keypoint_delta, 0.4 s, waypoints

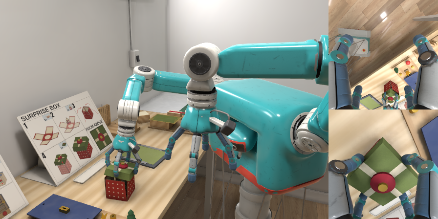R -155 509 877, -15 99 -9, -96 -12 24, 86, tips 0 -51 123, 49 0 123, 0 49 123, -49 0 123. L 74 295 538, -1 100 -1, -32 -1 -95, 126, tips 0 70 123, 71 0 123, 0 -71 123, -71 0 123. Base. Camera 613, 0 31 95, 100 1 0

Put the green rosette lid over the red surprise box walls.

R490503495487498503514502496t500504500i487501499m500486499r513501499 L500500501499500498500501498t500500500i500500500m500501500r500500500 B500500500
